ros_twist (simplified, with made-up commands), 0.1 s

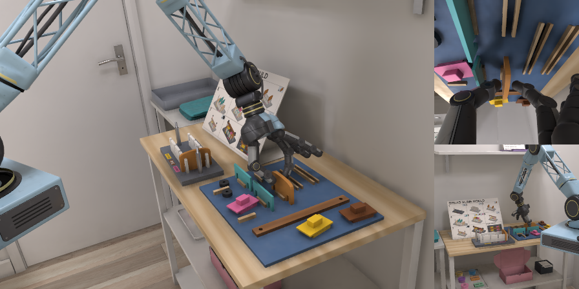R 646 -373 73, -12 -42 -90, 88 -47 10, 21, tips 0 -23 175, 30 124 157, 0 21 178, -30 125 156. Camera -215 -858 633, 71 57 -42, 58 -81 -11

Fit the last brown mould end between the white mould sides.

twist: {linear: {x: 0.000, y: 0.000, z: 0.000}, angular: {x: 0.00, y: 0.00, z: 0.00}}
gripper: {position: 0.014}
thumb: {thumb_x: 0.000, thumb_y: 0.018, thumb_z: 0.000}
index: {index_x: 0.000, index_y: 0.000, index_z: 0.000}
middle: {middle_x: 0.000, middle_y: -0.019, middle_z: 0.000}
ring: {ring_x: 0.000, ring_y: 0.000, ring_z: 0.000}
